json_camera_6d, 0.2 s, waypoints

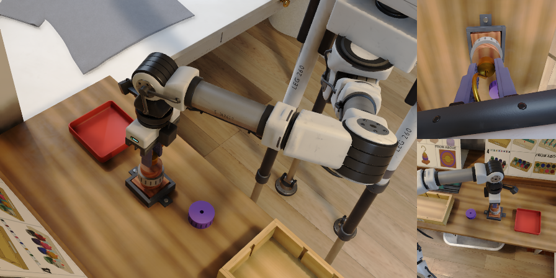R -116 34 1026, -12 63 77, 55 -60 57, 24. Base. Camera 1784, 12 -62 -77
{"arm": {"position": [-0.116, 0.034, 1.026], "rotation": [-0.825, -0.494, 0.276, 0.554, -0.604, 0.574], "gripper": 0.024}, "base": [0.000, 0.000, 0.000]}

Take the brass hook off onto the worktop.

{"arm": {"position": [-0.124, 0.035, 1.012], "rotation": [-0.802, -0.517, 0.298, 0.586, -0.584, 0.563], "gripper": 0.013}, "base": [0.000, 0.000, 0.000]}
